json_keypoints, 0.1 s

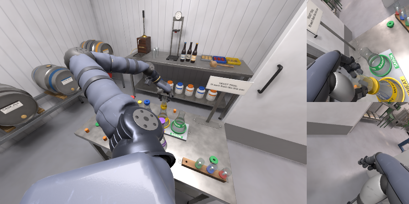R 514 -86 444, 0 0 -100, 100 0 0, 96, tips 15 -12 123, 21 106 124, 4 106 125, -13 107 122, -28 104 102. L 281 559 267, 1 1 -100, -90 43 -1, 27, tips 17 -25 124, 23 -66 125, 4 -67 124, -10 -43 56, -22 -41 51. Head 75 41. Camera 70 77 695, 20 73 -65, 96 -27 0
{"right": {"points": [513.4, -86.5, 563.6, 455.6, -86.0, 443.5, 571.6, -86.0, 443.7], "thumb": [14.9, -12.0, 123.1], "index": [21.1, 105.6, 124.2], "middle": [3.9, 106.3, 125.3], "ring": [-12.5, 106.7, 121.6], "little": [-28.1, 104.4, 102.2]}, "left": {"points": [279.1, 558.1, 387.1, 259.4, 569.0, 267.0, 301.6, 548.7, 267.3], "thumb": [16.6, -24.8, 124.1], "index": [22.6, -66.2, 124.6], "middle": [3.5, -67.0, 124.0], "ring": [-9.7, -43.2, 55.8], "little": [-22.2, -41.4, 50.7]}, "head": [1.301, 0.715]}

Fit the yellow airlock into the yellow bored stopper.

{"right": {"points": [515.5, -82.1, 563.8, 457.5, -82.1, 443.8, 573.5, -82.1, 443.8]}, "left": {"points": [280.1, 560.5, 383.5, 264.8, 567.9, 263.5, 295.1, 553.2, 263.5], "thumb": [16.7, -30.2, 123.1], "index": [22.7, -63.7, 124.1], "middle": [3.7, -64.0, 123.5], "ring": [-9.8, -43.3, 55.7], "little": [-22.0, -41.5, 50.6]}, "head": [1.299, 0.715]}
